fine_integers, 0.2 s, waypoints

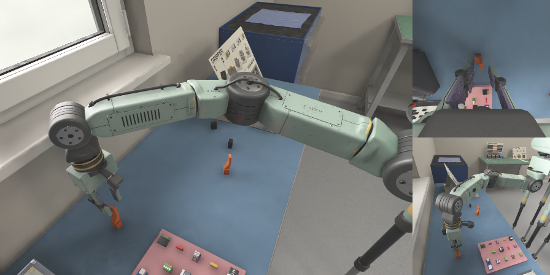R 807 313 108, -2 -1 -100, 1 -100 1, 30. Base. Camera 405 480 627, 41 -64 -66, -85 -53 -2
80718,31289,10807,31329,105,-286,3006,0,0,0

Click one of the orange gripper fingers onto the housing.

80888,31395,10607,31337,146,-43,3005,-13,37,1
